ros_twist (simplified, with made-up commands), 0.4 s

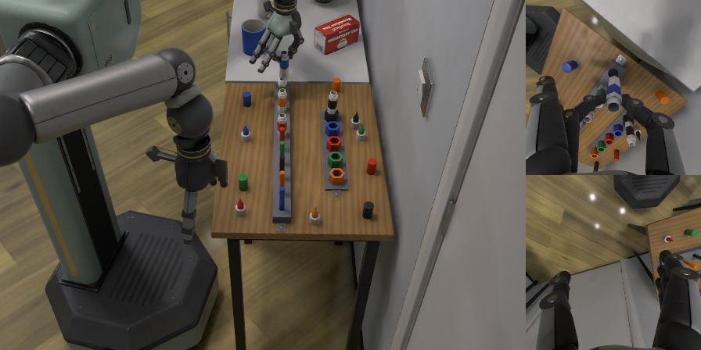R 418 -299 261, 0 0 -100, 0 100 0, 126, tips 0 -75 145, 23 74 147, 0 74 147, -23 74 147. L 423 380 143, -1 0 -100, 73 69 -1, 16, tips 0 18 144, 23 -88 141, 0 -15 146, -23 -85 142. Base. Camera 734 -1008 1156, -18 66 -73, 97 25 -1

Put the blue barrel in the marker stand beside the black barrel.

right_twist: {linear: {x: 0.000, y: -0.001, z: 0.000}, angular: {x: 0.00, y: 0.00, z: 0.00}}
right_gripper: {position: 0.126}
right_thumb: {thumb_x: 0.000, thumb_y: 0.000, thumb_z: 0.000}
right_index: {index_x: 0.000, index_y: 0.000, index_z: 0.000}
right_middle: {middle_x: 0.000, middle_y: 0.000, middle_z: 0.000}
right_ring: {ring_x: 0.000, ring_y: 0.000, ring_z: 0.000}
left_twist: {linear: {x: 0.135, y: -0.105, z: 0.095}, angular: {x: 0.00, y: 0.00, z: 0.00}}
left_gripper: {position: 0.001}
left_thumb: {thumb_x: 0.000, thumb_y: 0.000, thumb_z: 0.000}
left_index: {index_x: 0.000, index_y: -0.004, index_z: -0.003}
left_middle: {middle_x: 0.000, middle_y: 0.000, middle_z: 0.000}
left_ring: {ring_x: 0.000, ring_y: 0.000, ring_z: 0.000}
cmd_vel: {linear: {x: 0.000, y: 0.000}, angular: {z: 0.000}}
